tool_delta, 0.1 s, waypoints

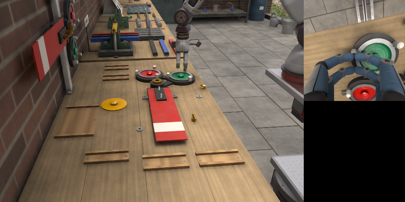R 144 481 1269, 1 100 0, -8 0 -100, 1, tips 18 -9 131, 18 8 130, -18 7 131, -18 -7 131. Base. Camera 522, 0 47 88, 100 1 0

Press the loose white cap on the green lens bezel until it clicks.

R500500511500500500499t500503498i500493497m500494496r500507496 B500500501
